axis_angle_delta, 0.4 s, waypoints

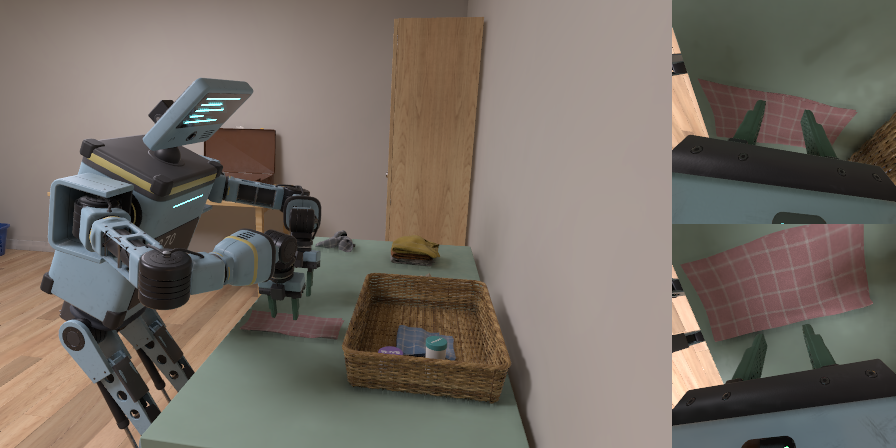R 471 -105 71, -1 25 -97, 100 -1 -1, 48. L 467 49 71, 0 -18 -98, 100 -2 0, 48. Base. Camera 827 -1233 622, -19 95 -25, 98 20 1

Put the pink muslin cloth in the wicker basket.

right position: 0.0 2.0 -3.3; rotation: -0.30 -0.81 0.51 0.2
left position: -0.1 -2.4 -3.5; rotation: -0.65 -0.68 0.34 0.2
